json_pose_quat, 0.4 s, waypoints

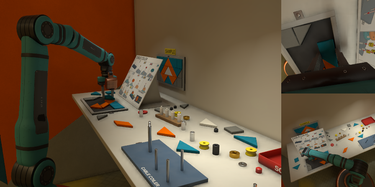R 628 261 36, 0 0 -100, 94 -33 0, 46. Camera -246 -1051 389, 64 74 -22, 75 -66 -3
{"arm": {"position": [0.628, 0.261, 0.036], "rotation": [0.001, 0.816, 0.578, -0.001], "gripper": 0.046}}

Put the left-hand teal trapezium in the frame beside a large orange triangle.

{"arm": {"position": [0.629, 0.260, 0.031], "rotation": [-0.001, 0.812, 0.583, 0.001], "gripper": 0.042}}
